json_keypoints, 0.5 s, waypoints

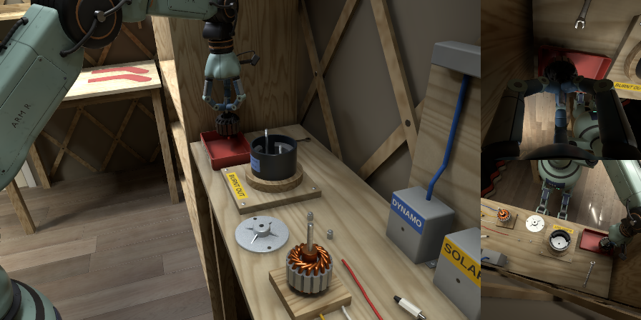R 471 368 113, 0 0 -100, -36 -93 0, 2, tips 0 -9 132, 8 5 133, -8 4 133. Base. Camera 286 -496 442, 21 85 -48, 96 -27 -6
{"arm": {"points": [471.1, 367.5, 232.8, 474.9, 378.5, 112.9, 466.8, 357.7, 112.8], "thumb": [0.0, -8.9, 132.1], "index": [8.4, 4.6, 133.0], "middle": [-7.8, 4.5, 132.9]}, "base": [0.0, 0.0, 0.000]}

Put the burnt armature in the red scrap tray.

{"arm": {"points": [468.2, 361.7, 214.1, 474.6, 378.6, 94.7, 464.9, 353.8, 93.7], "thumb": [0.0, 4.1, 121.1], "index": [-14.6, -5.4, 112.0], "middle": [14.2, -4.5, 111.9]}}
